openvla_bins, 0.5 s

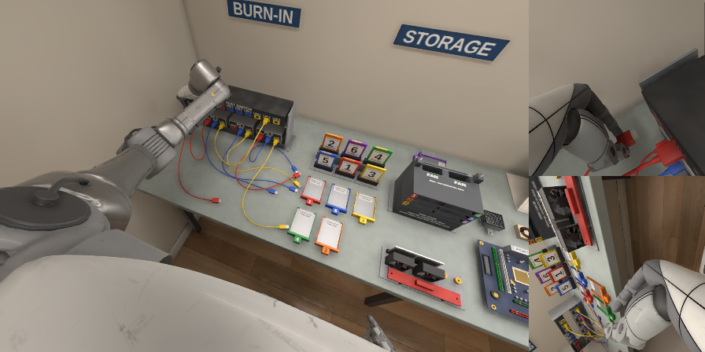R 275 376 551, -43 -87 23, 22 14 96, 9, tips 16 33 135, 16 68 135, 7 47 80, -11 44 71. L -287 -280 924, 2 48 88, 93 31 -19, 5, tips 16 -36 134, 17 -65 136, 7 -48 68, -11 -46 60. Base. Head 22 55. Camera 756, 0 -57 -82

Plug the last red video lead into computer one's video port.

128 128 128 128 128 128 21 128 128 128 128 128 128 128 128 128 128 128 128 138 108 142 128 128 130 0 128 128 128 128 128 128 128 128 128 128 128 128 128 128 128 128 128
